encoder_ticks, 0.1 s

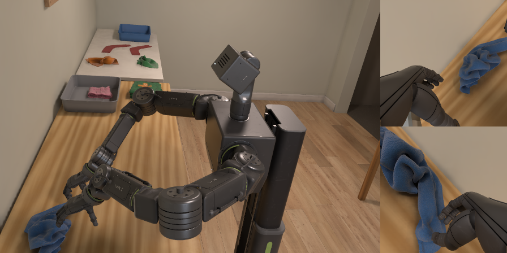R joints 86 29 -119 86 -139 41 -99, 608 -107 42, 4 1 -100, 98 17 5, 24, tips 13 21 104, 18 58 105, 3 58 105, -10 58 102, -24 59 92. L joints 108 52 -118 114 60 -53 66, 541 186 192, 0 0 -100, -99 15 0, 81, tips 12 10 103, 17 -89 104, 3 -90 105, -11 -90 102, -24 -88 86. Torso joints 738. Base. Camera 366 1034 964, -13 -88 -46, -99 10 10
3031,2377,692,3032,465,2513,924,24,13,21,104,18,58,105,3,58,105,-10,58,102,-24,59,92,3279,2641,710,3344,2733,1442,2798,81,12,10,103,17,-89,104,3,-90,105,-11,-90,102,-24,-88,86,738,0,0,2048

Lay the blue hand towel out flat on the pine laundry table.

3006,2371,697,3015,431,2509,946,45,13,10,104,17,69,105,3,69,105,-10,69,102,-24,71,92,3279,2641,710,3344,2733,1442,2799,81,12,10,103,18,-89,104,4,-90,105,-10,-89,103,-23,-88,86,738,0,0,2048
